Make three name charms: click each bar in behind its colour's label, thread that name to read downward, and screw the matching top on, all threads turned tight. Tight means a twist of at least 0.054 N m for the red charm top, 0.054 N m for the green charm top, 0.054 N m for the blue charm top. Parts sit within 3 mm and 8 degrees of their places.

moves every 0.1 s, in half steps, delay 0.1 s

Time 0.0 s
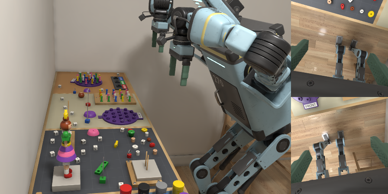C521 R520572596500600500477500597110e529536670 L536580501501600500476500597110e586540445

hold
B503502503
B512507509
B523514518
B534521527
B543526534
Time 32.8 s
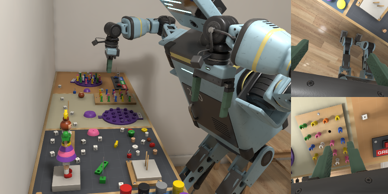C521 R461612617494600500477499597028e530552656 L551580438501600500450501587110e606545388

R502498393498488503500e438524492
R502498393499488502500
R501500394499486502500
R502500393497486500500
R505500392497486500500
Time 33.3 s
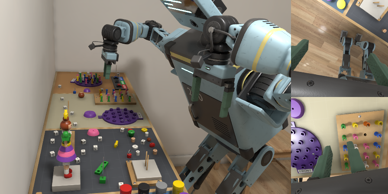C521 R461611588492600498465499594028e509562652 L551580438501600500450501587110e606545388

R505500392498486503500
R505500392498486503500
R505500392499488502500
R508502392499488502500e407564408
R508502392498486503500e419546402
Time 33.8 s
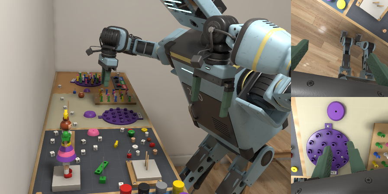C521 R463611559491599496454499589028e482582632 L551580438501600500450501587110e606545388

R508502392498486503500e429524399
R511502392499486502500e438498401
R511502392499486502500e447478408
R511502392498486503500e456470410
R511504395498488503500e464482406
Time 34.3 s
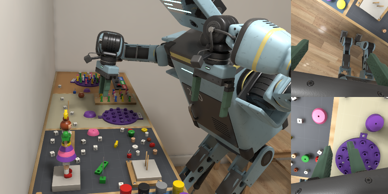C521 R465612529489599494443499582028e465581606 L551580438501600500450501587110e606545388

R514504394496488502500e472484399
R514504394497486500500e478482404
R515502393497486500500e485486402
R515504393498488503500
R517506394498488503500
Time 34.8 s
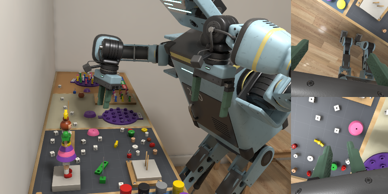C521 R468613500488599491433499575028e460577578 L551580438501600500450501587110e606545388

R517506394496486502500
R517508394496486502500
R517508394496486502500
R518508395496488502500e523492409
R520510396499488502500
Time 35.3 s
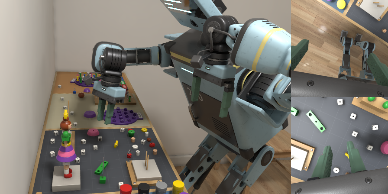C521 R473615471488598487425499566028e464577551 L551580438501600500450501587110e606545388

R520512396499486502500
R520514396496486502500
R519518404496488502500
R515518418496490502500
R511518440497492500500
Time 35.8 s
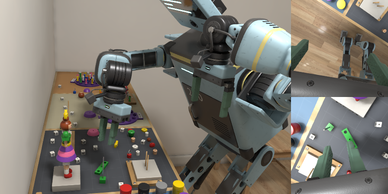C521 R477619446488598485418499557028e473577532 L551580438501600500450501587110e606545388

R505512468
hold
hold
hold
R498520499499486502500
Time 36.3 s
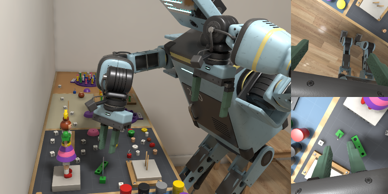C521 R478621441488598484417499555028e478578525 L551580438501600500450501587110e606545388

R495542496499474502500e495516509
R492554497500474500500
R492552494500478500500
R495558491500486500500
R497558488
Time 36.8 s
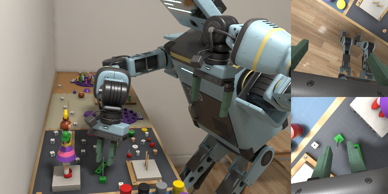C521 R477634439491598481407499537028e478584526 L551580438501600500450501587110e606545388

R497548490
R498532493
R498516496
R498506499
hold
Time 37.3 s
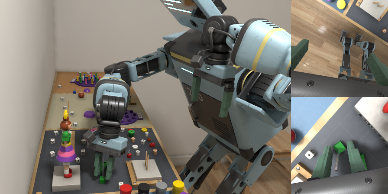C521 R476642437491598481407499537028e480588524 L551580438501600500450501587110e606545388

R502500501500500500472
hold
hold
hold
hold
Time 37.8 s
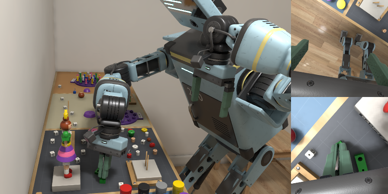C521 R476642438491598481407499537002e480588525 L551580438501600500450501587110e606545388

hold
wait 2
R497468510500502500500
R495438526500506500500
R485436555500510500500e459468549
R477454581500514500500e448478573
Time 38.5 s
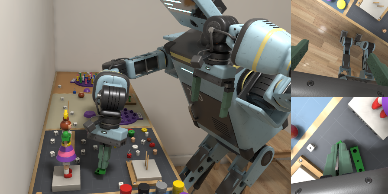C521 R476634441491598481408499540002e477586527 L551580438501600500450501587110e606545388

R471466596501516498500e448488586
R470476601501518498500e456498590
R471480602501518498500e462496595
R473486603501516498500e468496597
R472488605501516498500e474496599
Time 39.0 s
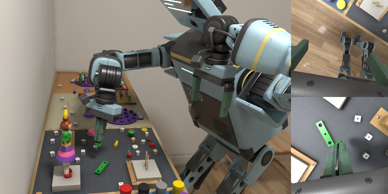C521 R468626470488598483416499555002e463582555 L551580438501600500450500587110e606545388

R473488606500518500500
R477490604500518500500
R479492605501518498500
R479492605501516498500
R479492605503516500500e507492599
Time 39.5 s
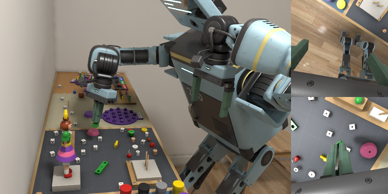C521 R462623499486598485426500567002e460582583 L551580438501600500450500587110e606545388

R480494606503518500500e513486604
R483496606500516500500
R486496606500516500500
R486496606501516498500
R486496606501518498500
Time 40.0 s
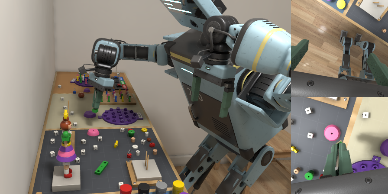C521 R457621528484598487438500578002e467580611 L551580438501600500450500587110e606545388

R489496605500518500500
R492496605500516500500
R492498608503516500500
R493498606502516501500
R495500605500516500500
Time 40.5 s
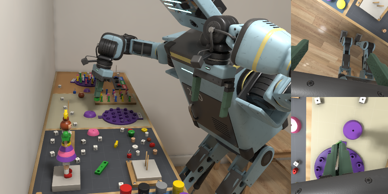C521 R455620554482598490450500586002e481577632 L551580438501600500450501587110e606545388

R496500606500518500500
R498500607500518500500
R500500607501516498500
R500500607501516498500e590478544
R502502605500516500500e592484538
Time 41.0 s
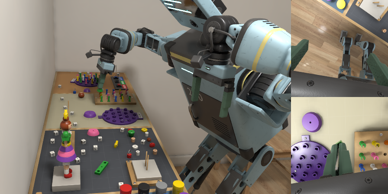C521 R455621586481598493465500594002e510568653 L551580438501600500450501587110e606545388

R503502606502518501500e589484532
R505504608502518501500e587482525
R508504607500516500500e579488516
R509504606501516498500
R509504606501518498500
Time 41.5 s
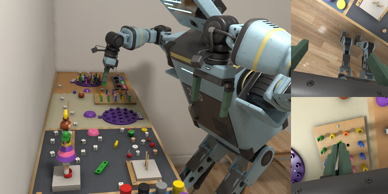C521 R457622616480598496481500598002e533564659 L551580438501600500450501587110e606545388

R510506607500518500500
R512506608502516501500e559496503
R515508605502516501500e550502501
R515510605500516500500e541502499
R517510605500516500500e537500498
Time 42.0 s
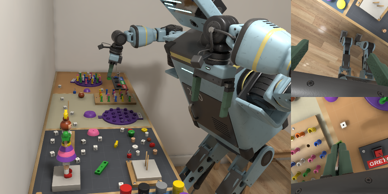C521 R461624642479598498495501600002e545563660 L551580438501600500450501587110e606545388

R519512603500518500500e527500498
R519514603503518500500e521504499
R520518602503516500500e516508499
R521522600500516500500e513512500
R520528592500516500500
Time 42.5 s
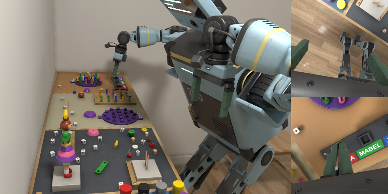C521 R467629672480598502512501599002e553565659 L551580438501600500450501587110e606545388

R514534567502512501500
R509536537502508501500
R503524515
hold
R500500500
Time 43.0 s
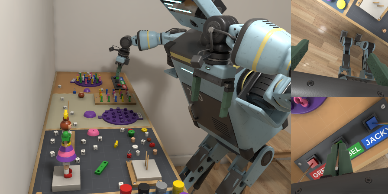C521 R469636682480598504519500598002e553567659 L551580438501600500450501587110e606545388

hold
R500502500
R500506500498502499500
R500510500
R500514500
R500514500
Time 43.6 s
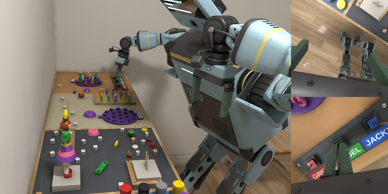C521 R469637683480598503520501598002e552567659 L551580438501600500450501587110e606545388

R500512500
R501510498
R501508498
R500508500
hold
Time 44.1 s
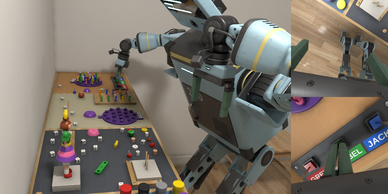C521 R469641682480598503519501598002e552568660 L551580438501600500450501587110e606545388

R500502500
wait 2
R500508500
R500514500
R500522500
R500528500
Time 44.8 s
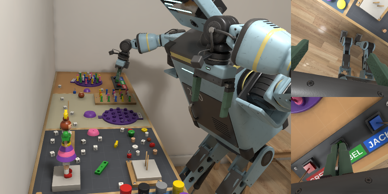C521 R469641682479598504520500598002e551568660 L551580438500600500450500587110e606545388

R500534500
R500540500
hold
R500540500
hold
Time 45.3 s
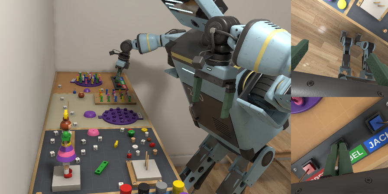C521 R469641682478597504520500598002e552569660 L552580437500600500450500587110e606545388

hold
R500522500
R500508500e494504501
R500502500
R500498500
hold
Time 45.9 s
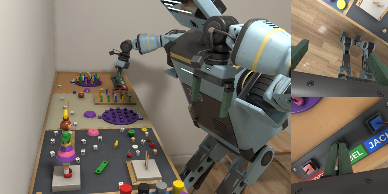C521 R469642682478597504519501598002e553569659 L551580438501600500450501587110e606545388

hold
hold
hold
R500502500499500494526
hold
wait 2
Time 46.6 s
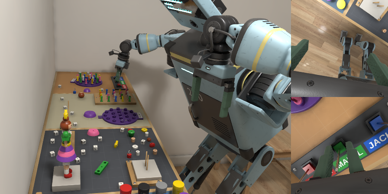C521 R469642682480598504519500598028e552569660 L551580438501600500450501587110e606545388

hold
hold
R500464500
R500428500
R500406500
R496404492498498499500e505474496
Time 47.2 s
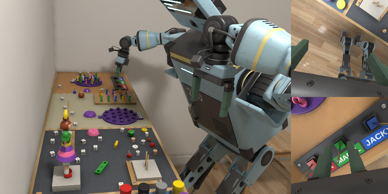C521 R469634683480598504519500598028e552566659 L551580438501600500450501587110e606545388

R482428461499488494500e484484501
R467458429500478490500
R459486410499472489500
R457504403497472488500
R458518404500472487500
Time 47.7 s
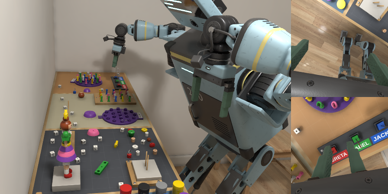C521 R463618670486599501506500600028e547561659 L551580438501600500450501587110e606545388

R460530408501472488500
R464544416501472488500
R468552427501474488500
R478554447502480491500e449520493
R488548470502486494500
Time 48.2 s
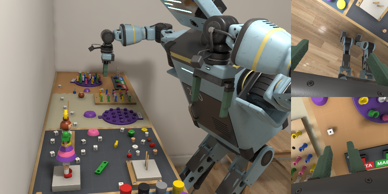C521 R452628644499600500478500597028e527563658 L551580438501600500450501587110e606545388

R494528488500492497500
hold
hold
hold
R500520500
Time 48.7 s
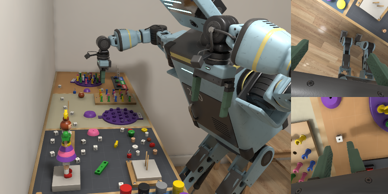C521 R451633642500600500473500596028e524564658 L551580438501600500450501587110e606545388

R502542501
R502550501
R500546500
R500536500
R500524500
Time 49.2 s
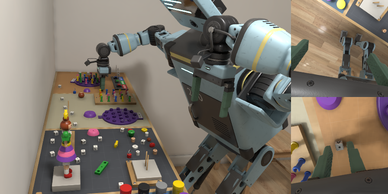C521 R451645642500600500473500596028e522565657 L551580438501600500450501587110e606545388

R500512500
hold
hold
R500500500500502500479
hold
R500500500500500500500
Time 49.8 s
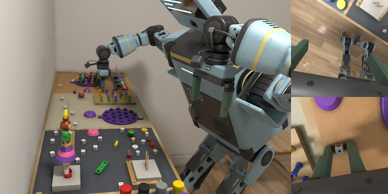C521 R451646642500600500474500597014e521565657 L551580438501600500450501587110e606545388

hold
hold
hold
R502464501
R505426504500502500500e524494506
R518406516500504500500e539490508
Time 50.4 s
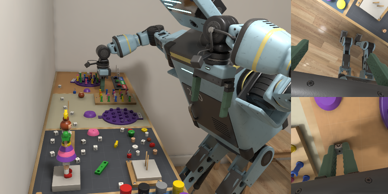C521 R451641642500600500474500597013e524564657 L551580438501600500450501587110e606545388

R529404528500504500500e549484508
R546416546500504500500e562482508
R559432558500504500500e569482506
R568454566498504499500e572482502
R568474566500504497500e568488500
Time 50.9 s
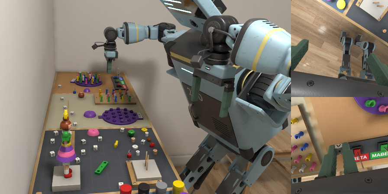C521 R461620652500600500477500597013e537561659 L551580438501600500450501587110e606545388

R554500555501504498500e554496499
R536518535
R518516516
hold
hold
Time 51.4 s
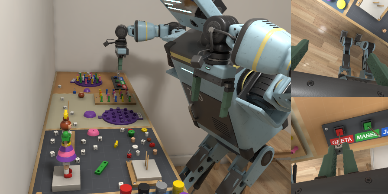C521 R473620663500600500480501598013e549559659 L551580438501600500450501587110e606545388

hold
R498508499500502500500
R498514499
R500514500
R500512500499500502500
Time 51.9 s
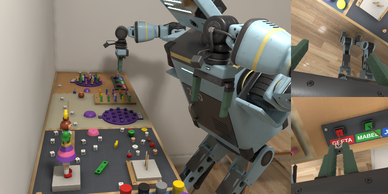C521 R473622663501600500481500598013e549559659 L551580438501600500450501587110e606545388

R500514500
R500514500
hold
R500502500
hold
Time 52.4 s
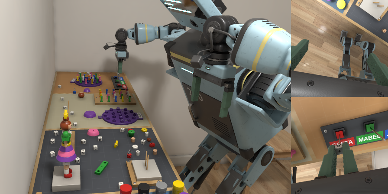C521 R473624663500600499481501598013e549560659 L551580438501600500450501587110e606545388

hold
R499526502
R499550502
R498560499e490516503
R498556499e490518503
R500548500e493516502
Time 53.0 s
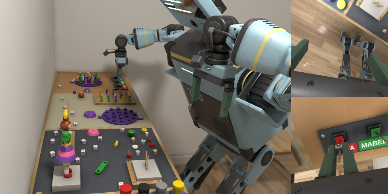C521 R473636663500600499481501598013e548563659 L551580438501600500450501587110e606545388

R500536500
R500520500
R500508500500500500515
hold
hold
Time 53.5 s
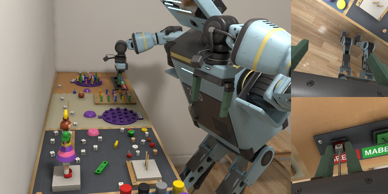C521 R473641663500600499481501598028e547564660 L551580438501600500450501587110e606545388

hold
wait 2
R500466500
R500430500
R498406499
R495406491e505482496
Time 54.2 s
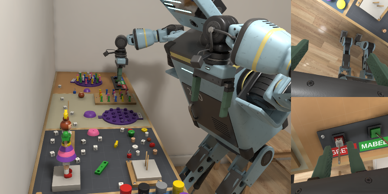C521 R473629663500600499481501598028e549561659 L551580438501600500450501587110e606545388

R481428460500506500500e486490499
R465456427500510500500e464492500
R457476408500510500500e452498500
R459486402501510498500e444502500
R463490401500512500500e443506499
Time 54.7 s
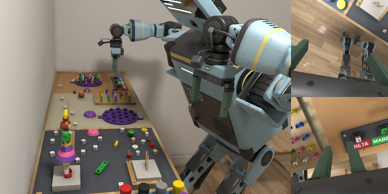C521 R466617647500600500487500599028e543559659 L551580438501600500450501587110e606545388

R468492401498512499500
R473494401498512499500
R476496398500510500500
R481498397499510502500
R487500396499512502500
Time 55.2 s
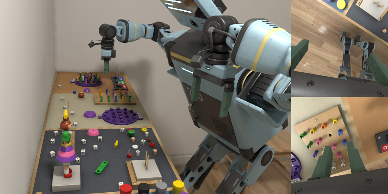C521 R457614617500600500498500600028e523561657 L551580438501600500450501587110e606545388

R493502395500512500500
R497502396500510500500
R503504396498512499500
R509506398498512499500
R516506398499510502500
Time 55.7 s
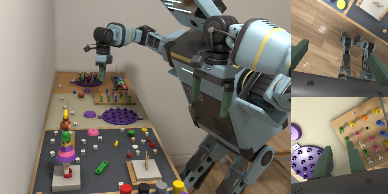C521 R456615591501600500508500600028e506567651 L551580438501600500450501587110e606545388

R520508399499510502500
R525510400500512500500
R529510401498512499500e428532439
R536512401498512499500e432528432
R541514405500512500500e435528427
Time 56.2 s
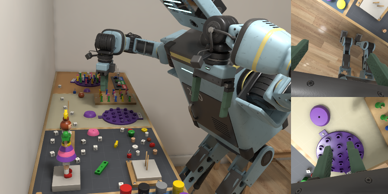C521 R464618561500600500520500598028e483578634 L551580438501600500450501587110e606545388

R544518408500510500500e441530426
R547520410500510500500e444532416
R553524412500512500500e450528415
R554528415497512500500e459530412
R554532421497510500500
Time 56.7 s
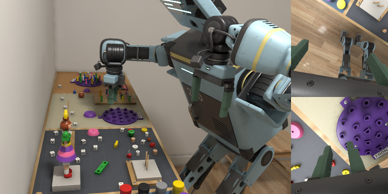C521 R477624537500600501530499595028e468586611 L551580438501600500450501587110e606545388

R552538429498510499500
R542540446500510500500
R531536463500506500500
R518522481
R505508494498502499500
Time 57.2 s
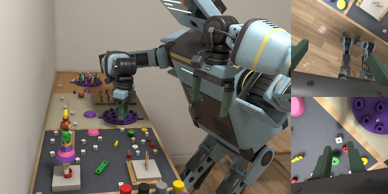C521 R487633524500600501536499593028e464593596 L551580438501600500450501587110e606545388

hold
hold
R500520500500498500500
R500540500500496500500
R499550502
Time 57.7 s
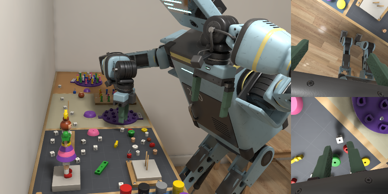C521 R487636524500600501536499593028e465595595 L551580438501600500450501587110e606545388

R500548500500498500500
R502538501
R500524500
R500512500
hold
